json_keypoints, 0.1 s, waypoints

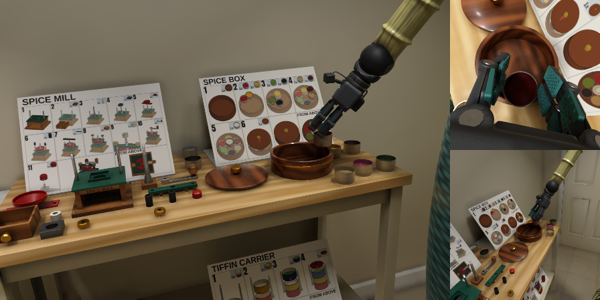R 668 -297 133, 52 34 -78, 54 -84 0, 53. Camera -13 548 426, 77 -56 -31, -61 -79 -7
{"arm": {"points": [604.8, -337.3, 226.3, 647.9, -266.0, 132.6, 687.4, -327.5, 132.5]}}

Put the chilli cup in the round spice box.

{"arm": {"points": [608.2, -329.4, 220.4, 653.5, -260.1, 127.2, 689.4, -317.1, 126.6]}}
